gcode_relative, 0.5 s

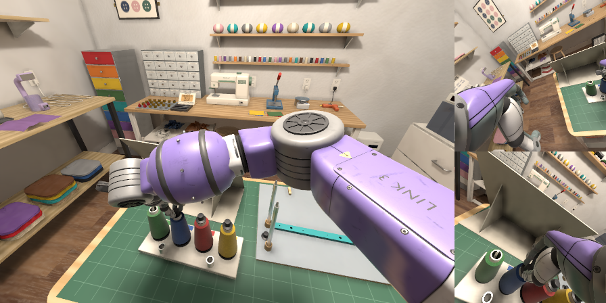R 531 59 153, 1 0 -100, 86 -50 0, 9, tips 15 33 124, 23 57 125, 6 58 124, -10 43 56. L 401 418 441, 0 0 -100, -100 0 0, 40, tips 15 -9 116, 15 -84 116, 7 -43 74, -10 -40 66. Base. Camera 171 -17 561, 83 -16 -54, -19 -98 0

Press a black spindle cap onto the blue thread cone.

T1 G91 G1 X0.1 Y0.9 Z9.8 A0.0 B0.0 C0.0 S0.0
T2 G91 G1 X0.0 Y0.0 Z0.0 A0.0 B0.0 C0.0 S39.3
